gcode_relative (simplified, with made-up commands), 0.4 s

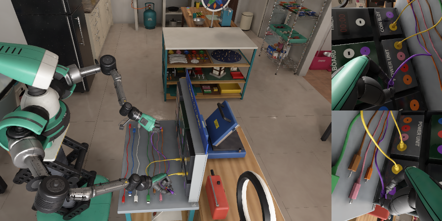R 641 -272 838, 70 -32 -64, 41 91 0, 2, tips 15 36 125, 16 60 126, 6 45 63, -10 43 56, -22 42 51. L 593 54 950, 65 41 -64, -53 85 0, 3, tips 18 -34 124, 16 -58 126, 7 -45 63, -10 -43 55, -22 -42 51. Base. Camera 569 -889 1840, 5 78 -62, 100 -5 2

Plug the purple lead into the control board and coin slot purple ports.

T1 G91 G1 X-3.8 Y10.2 Z4.7 A0.1 B0.2 C15.5 S0.0
T1 M100 (thumb) -0.8 -1.9 1.0
T1 M100 (index) -0.9 1.8 0.8
T2 G91 G1 X4.3 Y-66.1 Z24.9 A0.1 B-0.1 C-15.7 S0.4
T2 M100 (thumb) 0.4 -4.7 -2.1
T2 M100 (index) 1.9 5.4 -2.7
